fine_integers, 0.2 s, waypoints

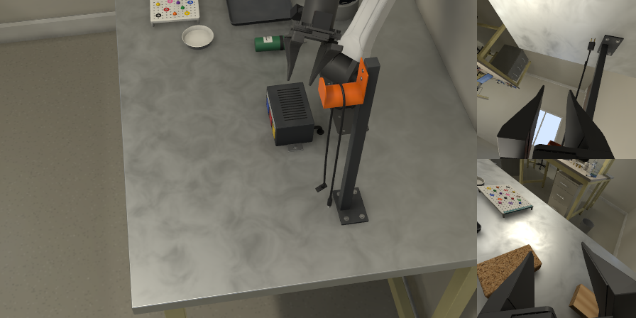R 289 -370 119, 80 48 -35, 60 -63 50, 75. L 201 448 245, 32 63 -70, -95 24 -22, 37. Camera 419 1267 1118, -7 -60 -80, -99 15 -2
28932,-37007,11869,21931,13451,17859,7500,20089,44767,24486,-15464,18154,3859,3717

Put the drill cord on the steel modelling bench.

28932,-37006,11869,21932,13451,17859,7500,18717,46043,25905,-14126,18113,4931,3717
